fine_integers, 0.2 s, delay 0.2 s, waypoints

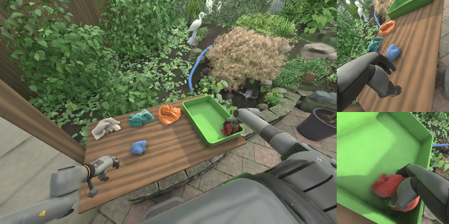R 423 -619 32, -30 0 -96, 96 0 -30, 39, tips 17 19 124, 26 74 125, 6 74 124, -15 74 121. L 374 191 125, -6 6 -100, -76 64 9, 44, tips 17 -16 123, 26 -77 125, 6 -77 125, -15 -77 121. Base. Camera 125 -27 745, 64 -23 -73, -33 -94 0
42262,-61860,3177,-20553,-20618,3090,3870,1666,1896,12380,2602,7415,12456,560,7417,12449,-1504,7440,12099,37407,19111,12527,13070,-28203,-1311,4431,1708,-1639,12346,2628,-7701,12483,560,-7740,12481,-1530,-7728,12120,0,0,0

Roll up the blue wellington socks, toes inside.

42972,-61891,3179,-20712,-20777,2827,5198,1662,971,12382,2724,8355,12458,560,8312,12454,-1630,8325,12099,37413,19085,12511,13137,-28243,-1218,4462,1694,-1616,12344,2612,-7631,12483,560,-7700,12476,-1520,-7719,12122,-3,3,-1
